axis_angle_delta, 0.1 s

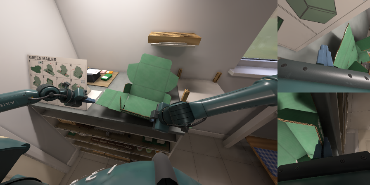R 399 6 56, 41 37 -83, -91 8 -41, 2. L 450 367 61, 58 -35 -74, 23 -80 56, 0. Base. Head 12 40. Camera 113 17 461, 75 16 -64, 20 -98 0

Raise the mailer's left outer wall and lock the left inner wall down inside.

right position: 0.0 0.0 0.1; rotation: 0.99 0.04 -0.15 0.7; gripper: 0.0
left position: 0.1 -2.4 -0.2; rotation: -0.10 -0.56 -0.82 2.5
base: 0.0 0.0 0.0
